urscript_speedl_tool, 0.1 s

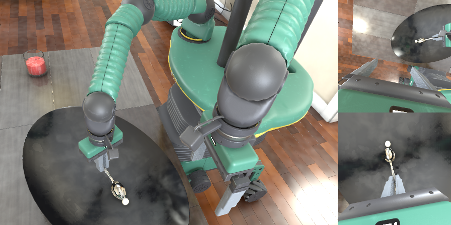R -116 718 463, -3 100 5, -71 1 -70, 9. L 132 455 275, 0 100 0, -32 0 95, 110. Camera 797, 8 71 70, 99 -12 0

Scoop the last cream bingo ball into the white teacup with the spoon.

speedl(in_tool([0.035, 0.009, -0.006, 0.00, 0.00, 0.00]), a=5) # right
rq_move(253) # right
speedl(in_tool([0.000, 0.000, 0.000, 0.00, 0.00, 0.00]), a=5) # left
rq_move(0) # left
